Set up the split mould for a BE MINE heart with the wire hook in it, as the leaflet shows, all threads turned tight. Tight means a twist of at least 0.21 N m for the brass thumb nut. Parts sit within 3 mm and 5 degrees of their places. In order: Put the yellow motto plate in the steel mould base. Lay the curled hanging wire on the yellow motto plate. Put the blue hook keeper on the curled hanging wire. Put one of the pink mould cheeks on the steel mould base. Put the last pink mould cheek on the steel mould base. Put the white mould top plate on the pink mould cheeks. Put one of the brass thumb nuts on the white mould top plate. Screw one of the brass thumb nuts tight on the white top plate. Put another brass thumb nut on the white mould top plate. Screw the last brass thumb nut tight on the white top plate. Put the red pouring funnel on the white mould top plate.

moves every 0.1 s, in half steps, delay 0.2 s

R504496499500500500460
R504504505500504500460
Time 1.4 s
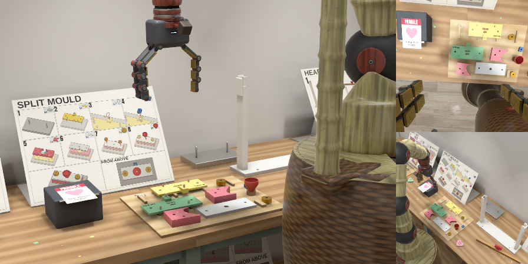C515 R478569598500600501582499557132e554437562

R504514513500510500460
R505532530500522500500
R506550548500538500460
R508566562500554500500
R508574569501566502500
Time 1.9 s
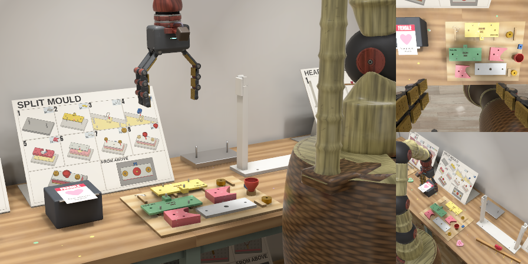C515 R479575604501600500590499543112e549440567

R508574567502572501500
R507570565502574499500
R508568562502574499500
R508568562502574501500
R506570561502574501500
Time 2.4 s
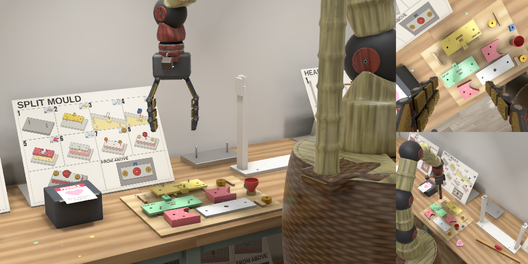C515 R480594621501600499598499481088e538449581

R508572560502574501500
R508576562502572501500
R506580563502570501500
R506580555502562501500
R506576542502550501500
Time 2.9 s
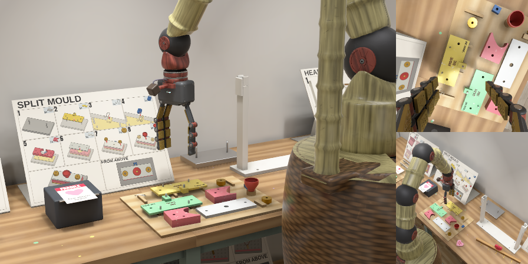C515 R481614637500600499567499426088e529463596

R505560524502530501500
R503544511502514501500
R501522504
R504508499
hold
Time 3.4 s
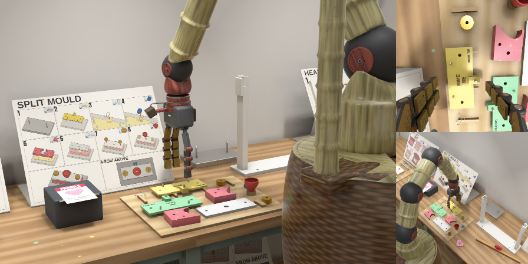C515 R481629643500600500546499411088e524473604

hold
hold
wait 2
R504494499
hold
hold
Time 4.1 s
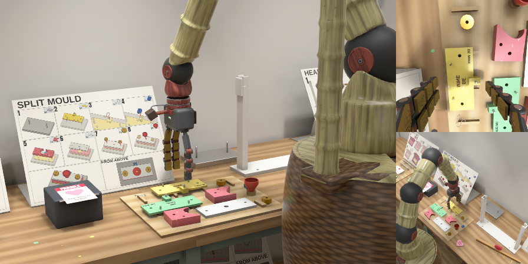C515 R482629643500600500546500411088e524473604

R502496501
hold
R502498499
R503508495
R502520493500498500500
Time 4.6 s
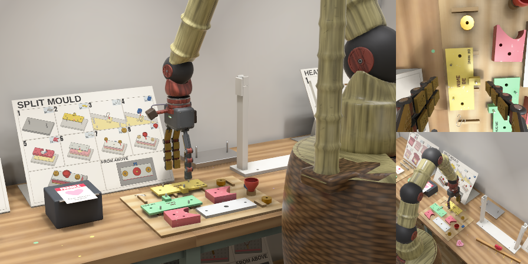C515 R482629643500600500546500411088e524473604

R502534493
R501540498
R502534499
R502520499
R504508499
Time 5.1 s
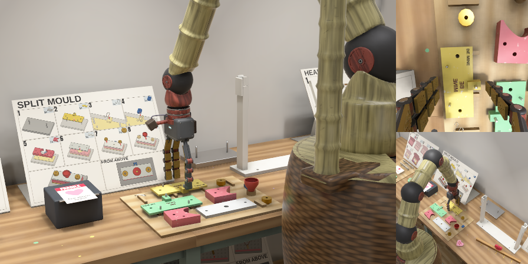C515 R481638642500600500547500412088e521479606

hold
R502496499
hold
R502496499500500500481
hold
hold
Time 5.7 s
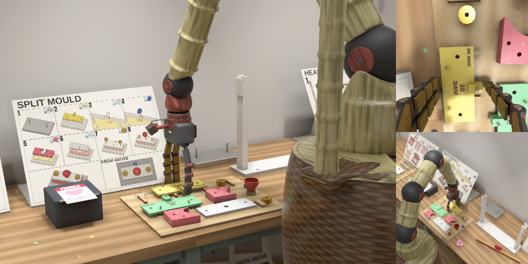C515 R481639642500600500547500412088e521480607

hold
hold
hold
hold
hold
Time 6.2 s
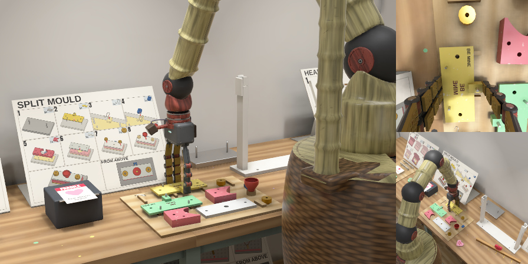C515 R481639642500600500547500412073e521480607

R502498499500500500494
hold
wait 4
R502482499
R503464503500498500500
R506440519500486500500
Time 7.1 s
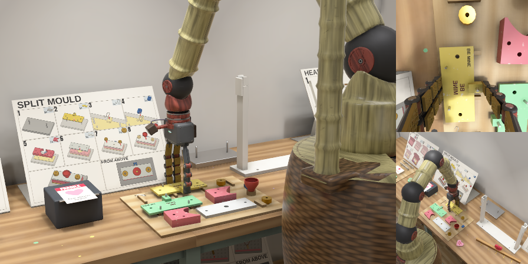C515 R481638642500600500547500412073e521480606

R509430537498470501500
R510430560498450501500
R513442569500436500500
R513452571500428500500
R514458567500428500500
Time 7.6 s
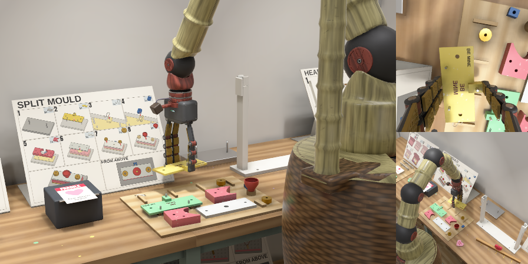C515 R483623653500600500573500432073e528472607

R513460563501428502500
R513464563502428501500
R512466559502426499500
R512468559500428500500
R509470558500428500500
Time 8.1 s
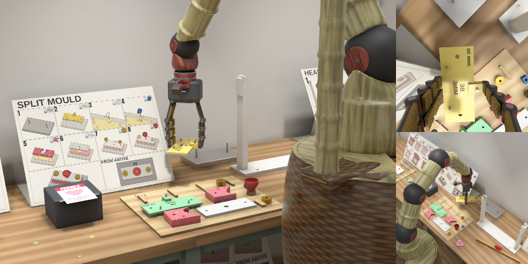C515 R486614670500600500600500490073e533471612

R512474559501428502500
R507474558502426501500
R507476558502428501500
R505478557502428499500
R507480558500428500500
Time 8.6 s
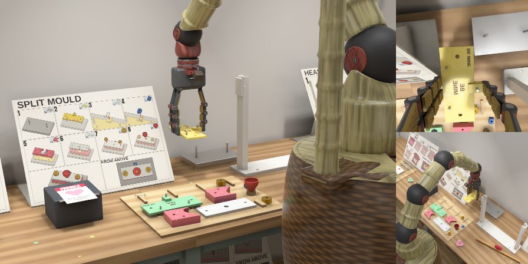C515 R488608685500600500585500553073e535474618

R512484559500428500500
R515488562501428502500
R520494561502428501500
R527502561502428501500
R533512559502428501500
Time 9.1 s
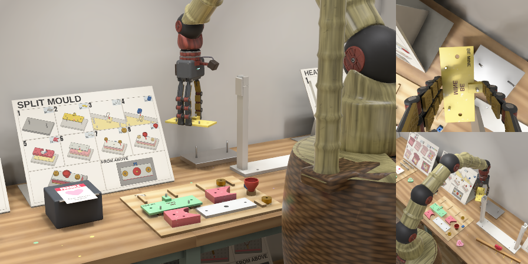C515 R491605701501600499535500594073e537480626

R538522557501428502500
R542532554502428501500
R543540552502430501500
R540548542502442499500
R530552531502456499500
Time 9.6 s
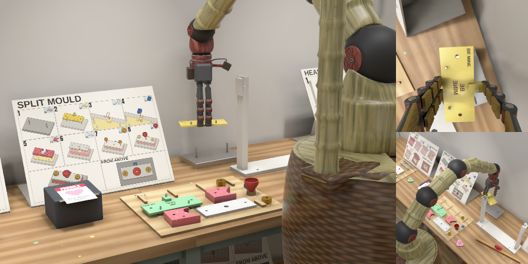C515 R500612716500600500472500596073e541490635

R517544516502474499500
R507532504
R501514498
R501502496
hold
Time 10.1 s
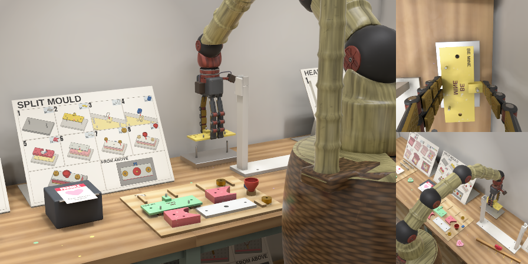C515 R504623720501600500452500588073e542498640

hold
hold
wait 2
R499496496
hold
hold
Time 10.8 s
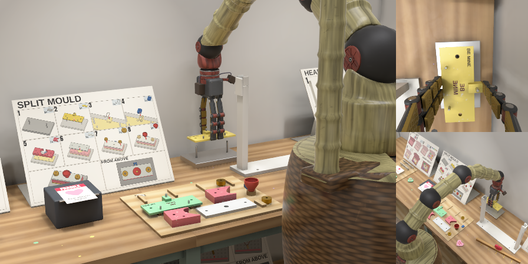C515 R504623720501600500452500588073e542498640

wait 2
R504498499
R504502499
R504506499
R501508498
R503506497
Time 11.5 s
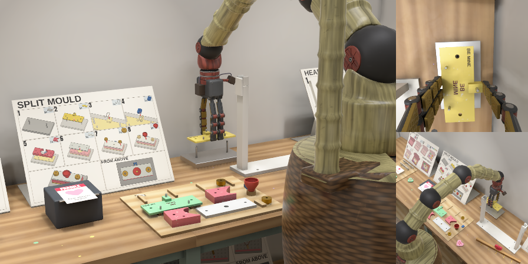C515 R504624720501600500452500588073e542498640

R503506497
R504506499
R504506499
R501506498
R501506498
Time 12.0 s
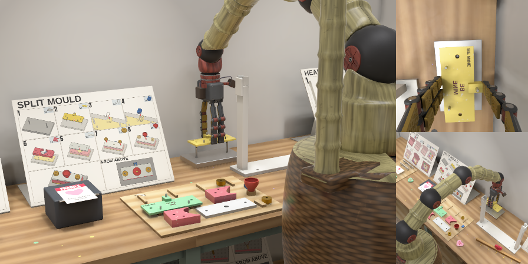C515 R505627720501600500452500588073e542500641

R501506498
R501506498
hold
hold
hold
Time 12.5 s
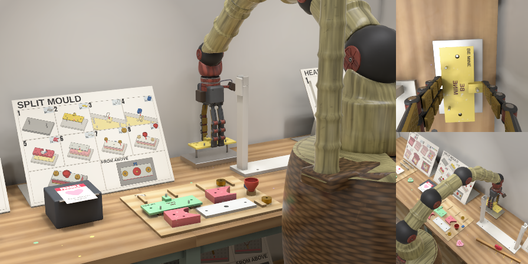C515 R505629720501600500452500588073e541501641

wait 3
R501496498502500501500
R501498496
R501500496
hold
R502502499
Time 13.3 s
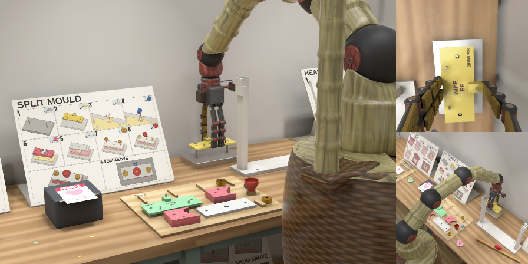C515 R505629720500600502452499588073e541501641

R502504499
R501508498
R501506498
R501506498
R501506498
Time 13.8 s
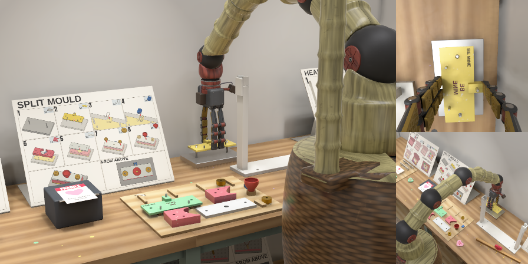C515 R505632720500600501452499588073e541502641

R501508498
R501508498
R501508498
R501508498
R501508498
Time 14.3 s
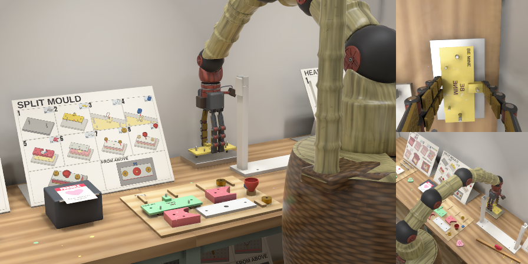C515 R505634720500600501452499588073e541504642

R501508498
R501508498
R499506498
R499506498
R501504498
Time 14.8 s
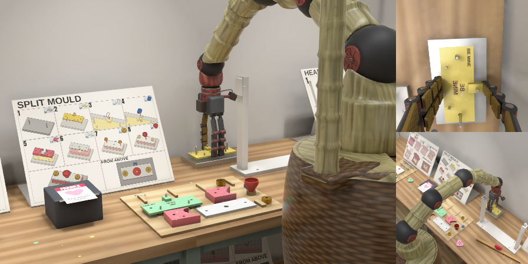C515 R505638720500600501452499588073e541506643

R501502498
hold
hold
R501496498
hold
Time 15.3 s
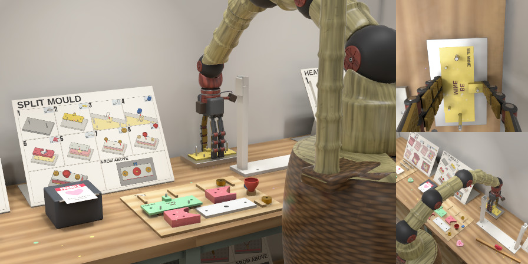C515 R505638720500600501452499588073e540507643

hold
hold
R501498498500500500513
hold
hold
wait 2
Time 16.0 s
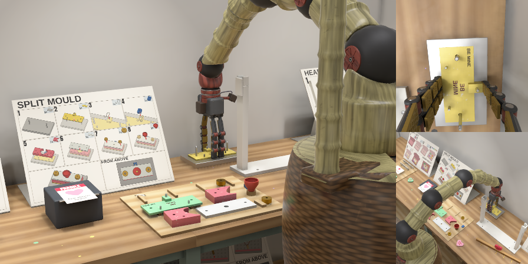C515 R505638720500600501452499588075e540507643

hold
hold
hold
R502484499500500500460
R501468498500500500460
R497444490500500500460
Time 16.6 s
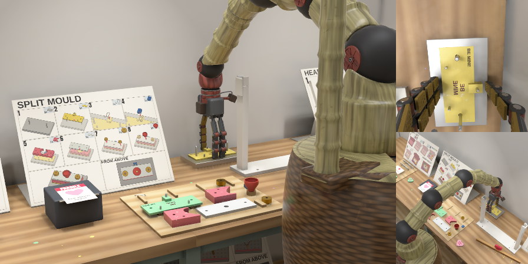C515 R505638720500600501452499588086e541507643

R493430477
R485430450500494500460
R477442425500486500463
R469458405499480498500
R467466397498476499500
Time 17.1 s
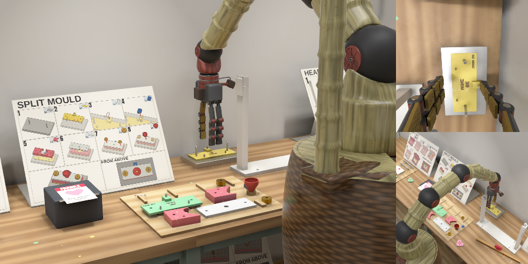C515 R502623711500600502448498586059e540491635

R466472393498472499500
R466474393498470501500
R465478391498468501500
R466478393498468501500
R462484395498466499500
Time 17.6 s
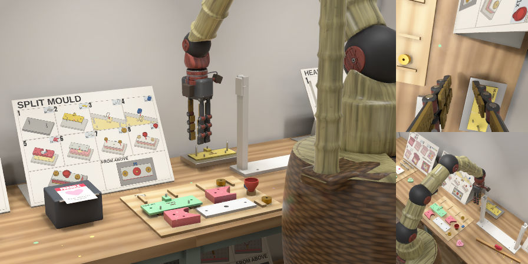C515 R492617684500600502429499570039e536476620

R456488396498464499500
R450496398498464501500
R445500402498464501500
R440506405498464501500
R438512406498466501500
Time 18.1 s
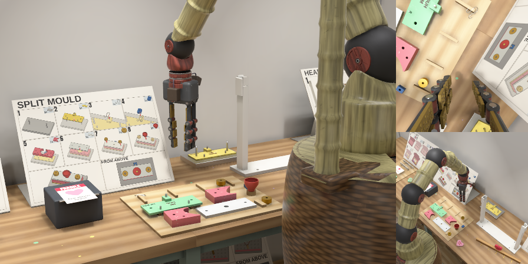C515 R480615658500600502411499545039e529470606

R439518408496468501500
R442524413498472501500
R452536431498478501500
R465544448498484501500
R483542472499490502500
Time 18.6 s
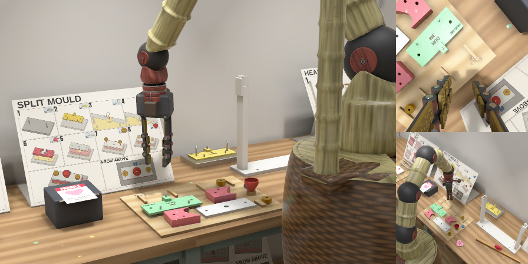C515 R464621636501600501402501519039e518473596

R495534489
R503518497
hold
hold
hold
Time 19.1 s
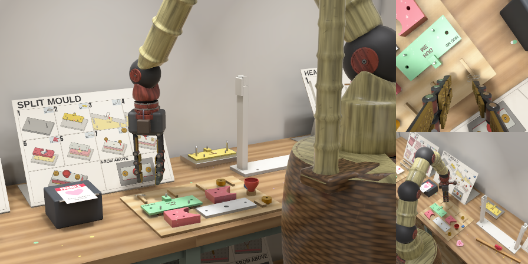C515 R461629632500600500401500515039e514477596

hold
hold
R502496501
R503496503
hold
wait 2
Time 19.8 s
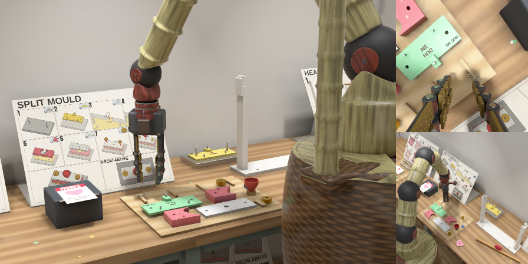C515 R461629632500600500401500515039e514477596

R503500495500494500500
R504506493500488500500
R505516490500480500500
R505526490500478500500
R504528493498482501500
R503526497
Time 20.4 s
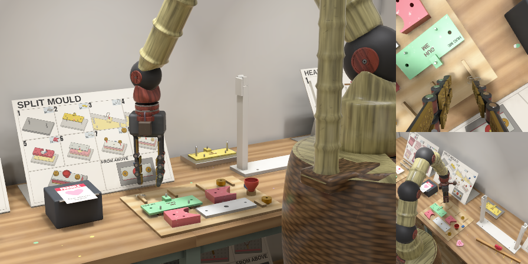C515 R461632631500600500400500505039e513480596

R502516501500498500500
R504508499
R502502499
R504502499
R502502499
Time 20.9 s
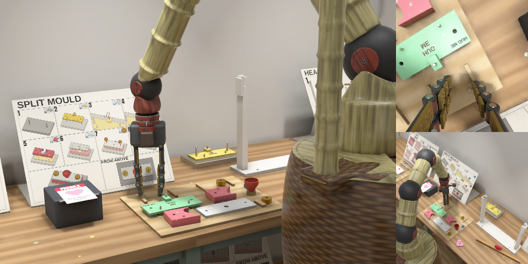C515 R462638630501600500400501499039e511483597

R502500499
hold
hold
hold
hold
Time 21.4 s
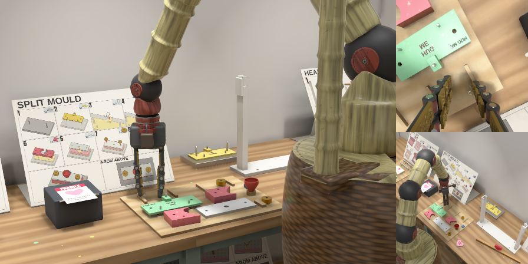C515 R462638630500600500400500499039e511483598

R502500499
hold
hold
hold
hold
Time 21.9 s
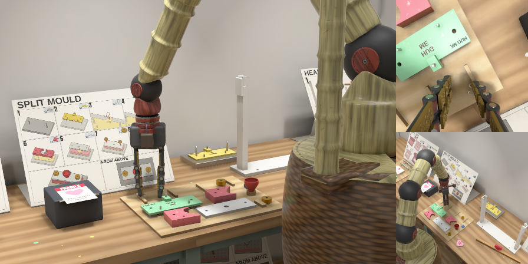C515 R461638630500600500400500499039e511484598

hold
R504498501500494500500
R504500501500484500500
R504500501500478500500
R504500501500474500500
R504500499500474500500
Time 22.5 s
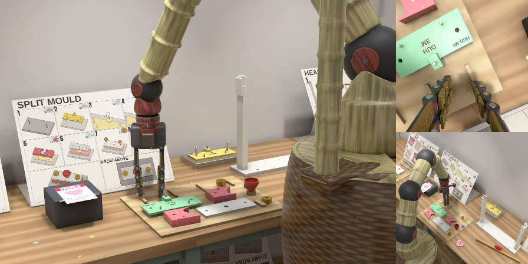C515 R462638631500600500400500490039e511483598

R504500499500474500500
R504500499499474498500
R504500501499474498500
R502500501500474500500
R502500499500474500500
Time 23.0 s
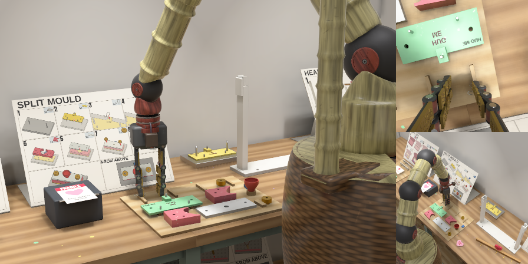C515 R461638631500600500405500468039e511484598

R502500499500474500500
R502500499500474500500
R504500499500480500500
R504500499499488498500
hold
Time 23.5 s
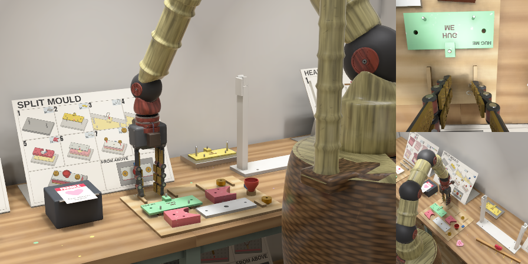C515 R461638632500600500414500449039e511484598

hold
hold
R503500497
R503500495
R500500494500500500500
hold
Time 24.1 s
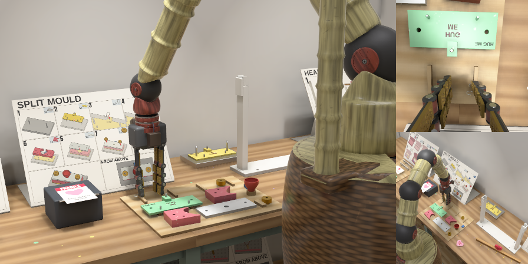C515 R461638632500600500415500447039e511484598

hold
R503500497
hold
hold
hold
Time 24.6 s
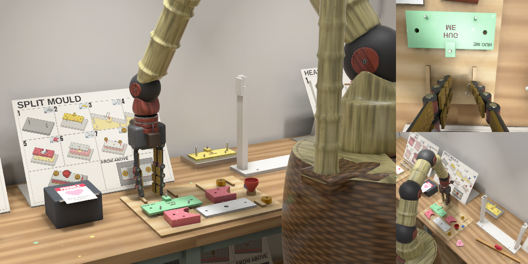C515 R460638631500600500415500447039e511484598

R504498499
hold
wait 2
R503496497
hold
hold
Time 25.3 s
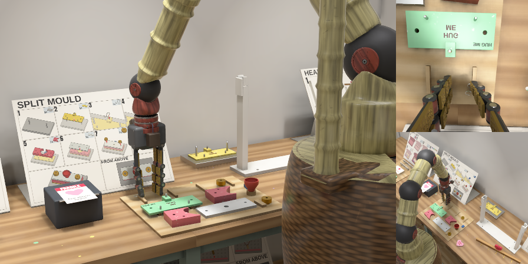C515 R460638631500600500415500447039e511484598

R502496499
R502494501
R500494500500502500500
R496490499500508500500
R489486497500516500500
